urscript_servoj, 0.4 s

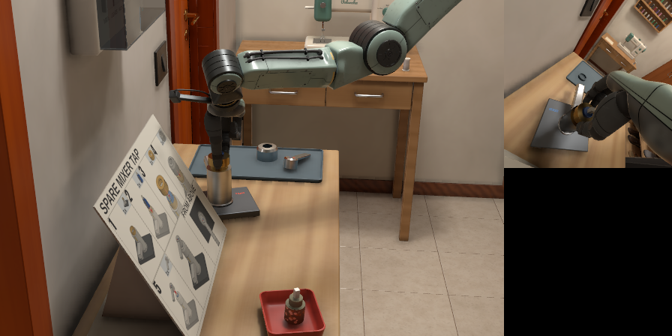R joints -45 43 50 -35 -106 107, 603 354 133, 0 1 -100, 37 -93 0, 41, tips 20 26 149, 30 86 150, 8 86 149, -14 51 67. Torso joints 785. Base. Camera -116 1730 790, 38 -83 -41, -91 -42 0
servoj([-0.7875, 0.7546, 0.8768, -0.6130, -1.8533, 1.8672])
rq_move(164)
set_thumb([0.020, 0.026, 0.149])
set_index([0.030, 0.086, 0.150])
set_middle([0.008, 0.086, 0.149])
set_ring([-0.014, 0.051, 0.067])
set_torso([0.785])
set_base([0.000, 0.000, 0.0000])

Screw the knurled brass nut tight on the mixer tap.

servoj([-0.7910, 0.7116, 0.9573, -0.6345, -1.8254, 1.7484])
rq_move(161)
set_thumb([0.019, 0.026, 0.149])
set_index([0.030, 0.087, 0.150])
set_middle([0.008, 0.087, 0.149])
set_ring([-0.013, 0.051, 0.068])
set_base([0.000, 0.000, -0.0001])
